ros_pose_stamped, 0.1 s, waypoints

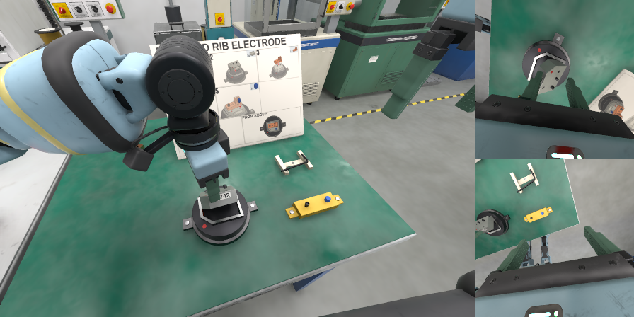R 396 -311 266, 1 1 -100, 0 -100 -1, 110. L 429 13 101, 0 -2 -100, 95 32 -1, 47. Base. Head -8 46. Camera 214 -13 392, 69 -10 -72, -15 -99 0
right_pose: {position: {x: 0.3963, y: -0.3110, z: 0.2659}, orientation: {x: -1.000, y: 0.000, z: -0.003, w: 0.003}}
right_gripper: {position: 0.1100}
left_pose: {position: {x: 0.4286, y: 0.0129, z: 0.1011}, orientation: {x: 0.582, y: 0.813, z: -0.009, w: 0.005}}
left_gripper: {position: 0.0470}
base: {forward: 0.0000, left: 0.0000, turn_left: 0.000}
head: {pan: -0.148, tilt: 0.805}

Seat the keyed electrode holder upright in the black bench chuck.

right_pose: {position: {x: 0.3975, y: -0.3101, z: 0.2658}, orientation: {x: -1.000, y: 0.000, z: 0.000, w: 0.000}}
left_pose: {position: {x: 0.5026, y: 0.0849, z: 0.1014}, orientation: {x: 0.280, y: 0.960, z: -0.002, w: 0.002}}
left_gripper: {position: 0.0458}
base: {forward: -0.0002, left: -0.0003, turn_left: 0.000}
head: {pan: -0.139, tilt: 0.804}
